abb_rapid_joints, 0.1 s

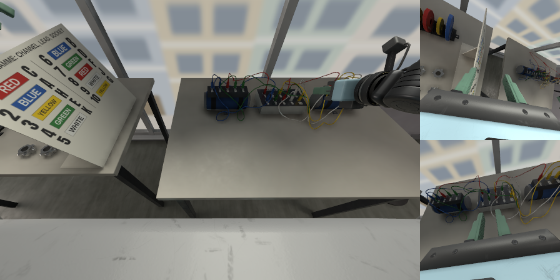R joints 140 76 -112 124 51 -52 -121, 564 -350 1043, 81 6 -58, 8 -100 0, 25. L joints 152 47 -121 34 -47 84 -9, 641 528 1201, 49 -33 -81, -1 -93 37, 60. Torso joints 408. Base. Head 0 54. Camera 186 0 1304, 59 0 -81, 0 -100 0
T_ROB_R: MoveAbsJ [140.2,76.2,-112.0,124.5,50.8,-51.7,-120.8], vmax, fine, tool0;
T_ROB_R: g_MoveTo 24.5;
T_ROB_L: MoveAbsJ [152.0,47.5,-120.8,33.9,-46.7,83.6,-9.5], vmax, fine, tool0;
T_ROB_L: g_MoveTo 60.2;
Set_torso [408.2];
Set_base [0.0,0.0,0.0];
Set_head [0.0,54.1];

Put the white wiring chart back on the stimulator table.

T_ROB_R: MoveAbsJ [140.2,76.3,-112.0,124.4,50.8,-51.6,-120.9], vmax, fine, tool0;
T_ROB_L: MoveAbsJ [152.1,47.5,-120.8,34.1,-46.7,83.5,-9.3], vmax, fine, tool0;
Set_base [-3.5,16.5,0.0];
